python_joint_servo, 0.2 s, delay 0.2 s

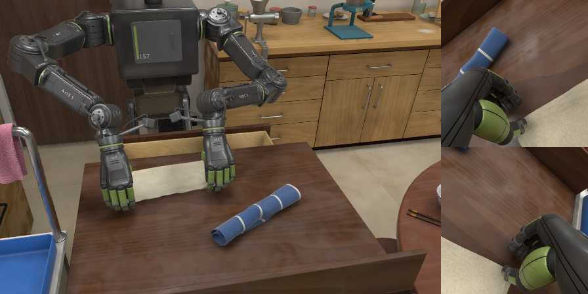R joints 96 29 -115 81 71 -47 61, 612 -128 815, -8 5 -100, 99 8 -8, 20, tips 15 29 124, 21 64 125, 4 64 126, -13 65 122, -27 67 109. L joints 63 26 -64 89 38 -81 60, 580 93 815, -7 -7 -100, -99 -8 7, 20, tips 15 -29 124, 21 -64 125, 4 -64 125, -13 -65 122, -28 -67 109. Torso joints 337. Base. Camera 1435 -62 1496, -82 18 -54, 20 98 1
right.servo_j([1.682, 0.500, -2.009, 1.407, 1.244, -0.812, 1.070])
right.gripper.move(0.020)
right.move_thumb(0.015, 0.029, 0.124)
right.move_index(0.021, 0.064, 0.125)
right.move_middle(0.004, 0.064, 0.126)
right.move_ring(-0.013, 0.065, 0.122)
right.move_little(-0.027, 0.067, 0.109)
left.servo_j([1.092, 0.447, -1.120, 1.553, 0.663, -1.422, 1.054])
left.gripper.move(0.020)
left.move_thumb(0.015, -0.029, 0.124)
left.move_index(0.021, -0.064, 0.125)
left.move_middle(0.004, -0.064, 0.125)
left.move_ring(-0.013, -0.065, 0.122)
left.move_little(-0.028, -0.067, 0.109)
torso.move(0.337)
base.move(0.000, 0.000, 0.000)

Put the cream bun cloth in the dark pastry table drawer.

right.servo_j([1.684, 0.502, -2.008, 1.412, 1.237, -0.811, 1.075])
right.gripper.move(0.025)
right.move_thumb(0.015, 0.024, 0.124)
right.move_index(0.021, 0.069, 0.125)
right.move_middle(0.004, 0.069, 0.126)
right.move_ring(-0.013, 0.069, 0.122)
right.move_little(-0.027, 0.071, 0.109)
left.servo_j([1.097, 0.447, -1.119, 1.553, 0.665, -1.420, 1.044])
left.gripper.move(0.029)
left.move_thumb(0.015, -0.021, 0.124)
left.move_index(0.021, -0.072, 0.125)
left.move_middle(0.004, -0.072, 0.125)
left.move_ring(-0.013, -0.071, 0.122)
left.move_little(-0.028, -0.075, 0.109)
